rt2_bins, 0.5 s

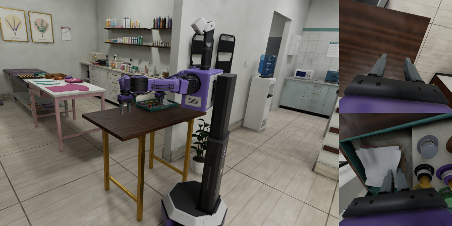R 585 -379 42, 0 -35 -94, 23 91 -34, 14. L 495 280 123, 0 0 -100, 28 96 0, 49. Base. Camera -396 1362 579, 43 -85 -31, -88 -47 7

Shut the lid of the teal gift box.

0 128 132 135 128 128 128 197 128 128 128 128 128 128 122 128 128 128
